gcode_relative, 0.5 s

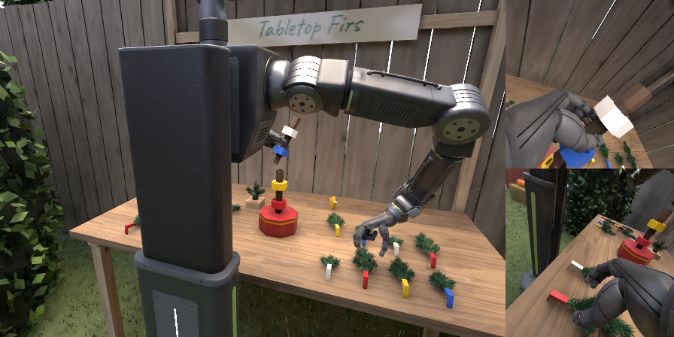R 218 -400 84, -35 4 -93, 10 99 1, 46, tips 12 10 104, 20 68 106, 6 68 105, -8 34 56, -17 33 50. L 424 -85 345, -4 -94 -34, -96 -6 28, 20, tips 12 -22 105, 20 -54 106, 5 -54 106, -9 -36 47, -18 -35 43. Base. Camera -557 -318 541, 90 33 -29, 34 -94 0

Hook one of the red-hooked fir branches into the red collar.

T1 G91 G1 X-4.1 Y-2.0 Z-0.2 A-0.2 B0.6 C-0.2 S45.6
T2 G91 G1 X-2.1 Y-3.4 Z-2.1 A-0.7 B0.1 C0.2 S4.9
